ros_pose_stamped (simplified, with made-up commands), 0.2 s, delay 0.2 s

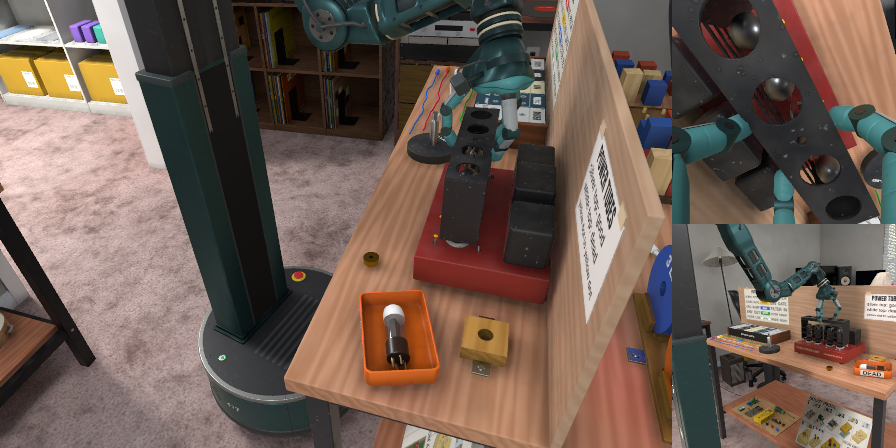R 540 -25 192, -3 0 -100, -68 74 2, 66, tips 0 -37 150, 43 25 152, -32 19 151. Camera 712 -711 558, -45 65 -61, 85 53 -6
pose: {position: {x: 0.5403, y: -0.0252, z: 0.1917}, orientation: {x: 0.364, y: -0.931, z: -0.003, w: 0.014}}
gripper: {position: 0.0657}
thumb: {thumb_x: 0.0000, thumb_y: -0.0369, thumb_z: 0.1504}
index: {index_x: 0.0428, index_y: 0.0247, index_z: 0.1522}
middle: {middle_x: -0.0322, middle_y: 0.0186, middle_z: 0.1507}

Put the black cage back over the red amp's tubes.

pose: {position: {x: 0.5391, y: -0.0256, z: 0.1896}, orientation: {x: 0.359, y: -0.933, z: 0.000, w: 0.018}}
gripper: {position: 0.0508}
thumb: {thumb_x: 0.0010, thumb_y: -0.0180, thumb_z: 0.1437}
index: {index_x: 0.0004, index_y: -0.0001, index_z: 0.1335}
middle: {middle_x: 0.0009, middle_y: 0.0096, middle_z: 0.1366}
